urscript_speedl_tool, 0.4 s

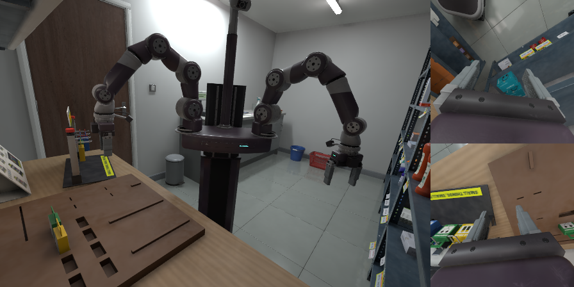R -425 272 746, -7 100 5, 62 8 -78, 59. L 518 323 697, 0 100 0, 100 0 5, 94. Base. Camera 438, 2 28 96, 100 -7 0

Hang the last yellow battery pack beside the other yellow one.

speedl(in_tool([-0.108, 0.249, 0.033, -0.02, 0.18, -0.10]), a=5) # right
rq_move(96) # right
speedl(in_tool([-0.001, 0.000, 0.000, 0.00, 0.00, 0.00]), a=5) # left
rq_move(0) # left
set_base([0.000, 0.000, 0.000])
